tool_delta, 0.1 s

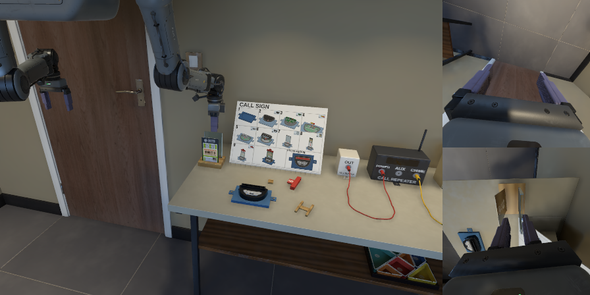R -26 478 1220, 0 100 0, 9 0 100, 28. L -709 383 1210, 0 100 0, -99 0 16, 94. Base. Camera 1416, 0 43 90, 100 -1 0

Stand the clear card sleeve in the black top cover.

R507513499500500516500 L500500500500500500500 B500500500
